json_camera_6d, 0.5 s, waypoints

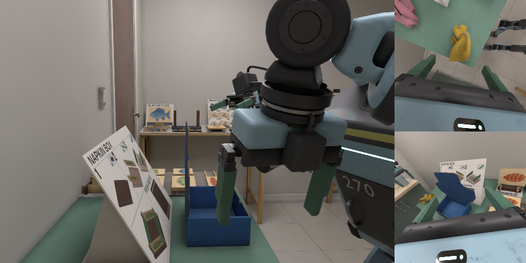R 99 -84 990, -71 35 -61, -66 -4 75, 110. L 89 93 348, -8 92 39, 97 -2 25, 110. Base. Camera 387, 1 -99 -15
{"right": {"position": [0.099, -0.084, 0.990], "rotation": [-0.243, -0.935, -0.259, -0.657, -0.038, 0.753], "gripper": 0.110}, "left": {"position": [0.089, 0.093, 0.348], "rotation": [-0.238, -0.396, 0.887, 0.968, -0.021, 0.250], "gripper": 0.110}, "base": [0.000, 0.000, 0.000]}

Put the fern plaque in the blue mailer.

{"right": {"position": [0.099, -0.084, 0.991], "rotation": [-0.242, -0.935, -0.258, -0.657, -0.038, 0.753], "gripper": 0.110}, "left": {"position": [0.089, 0.093, 0.349], "rotation": [-0.238, -0.396, 0.887, 0.968, -0.022, 0.250], "gripper": 0.110}, "base": [-0.031, -0.038, -0.067]}
